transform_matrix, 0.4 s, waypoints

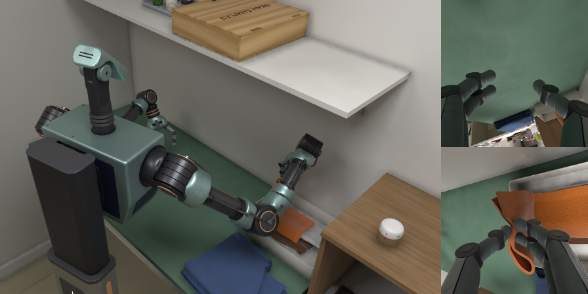R 576 -388 209, 23 36 -90, -31 -85 -42, 2, tips 0 -12 147, 12 7 148, -12 7 148. L 584 186 122, -11 -50 -86, 73 -62 27, 51, tips 0 34 145, 12 -33 147, -12 -34 147. Base. Camera -666 -780 1243, 71 39 -58, 51 -86 4
right matrix: 0.922 -0.312 0.229 0.576 -0.379 -0.851 0.364 -0.388 0.081 -0.422 -0.903 0.209; gripper: 0.002; thumb: 0.000 -0.012 0.147; index: 0.012 0.007 0.148; middle: -0.012 0.007 0.148
left matrix: 0.673 0.732 -0.106 0.584 0.600 -0.623 -0.502 0.186 -0.434 0.274 -0.858 0.122; gripper: 0.051; thumb: 0.000 0.034 0.145; index: 0.012 -0.033 0.147; middle: -0.012 -0.034 0.147
base: 0.000 0.000 0.000

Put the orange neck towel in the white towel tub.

right matrix: 0.935 -0.312 0.170 0.562 -0.351 -0.887 0.301 -0.440 0.056 -0.341 -0.938 0.143; gripper: 0.000; thumb: 0.000 0.001 0.141; index: 0.012 -0.002 0.144; middle: -0.012 -0.003 0.143
left matrix: 0.673 0.732 -0.106 0.584 0.599 -0.623 -0.503 0.186 -0.434 0.275 -0.858 0.122
